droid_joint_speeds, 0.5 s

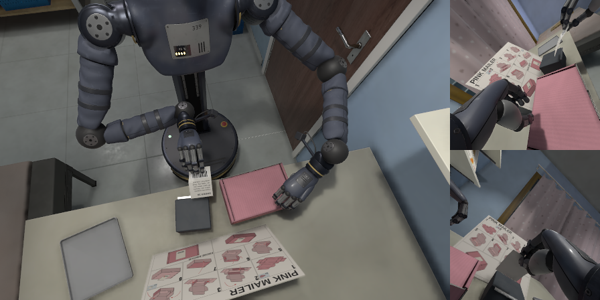R joints 39 30 -96 124 -61 -99 90, 452 -58 1004, 86 -3 -50, 50 -3 86, 0, tips 15 41 123, 21 52 125, 4 52 125, -12 48 121, -28 49 110. L joints 49 47 -52 85 100 -52 -48, 594 182 962, 13 -25 -96, -43 86 -28, 25, tips 15 -27 125, 21 -66 125, 4 -67 125, -12 -68 121, -27 -70 109. Torso joints 759. Base. Camera 699 -70 1739, -37 14 -92, 27 96 4

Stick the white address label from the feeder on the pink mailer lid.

[0.11, -0.46, 0.11, -0.46, 0.20, 0.21, 0.03, 1.00, 0.000, 0.000, 0.000, 0.000, 0.000, 0.000, 0.000, 0.000, 0.000, 0.000, 0.000, 0.000, 0.000, 0.000, 0.000, 0.00, 0.00, 0.00, 0.01, 0.00, 0.00, 0.00, 0.75, 0.000, 0.000, 0.000, 0.000, 0.000, 0.000, 0.000, 0.000, 0.000, 0.000, 0.000, 0.000, 0.000, 0.000, 0.000, 0.000, 0.000, 0.000, 0.000]
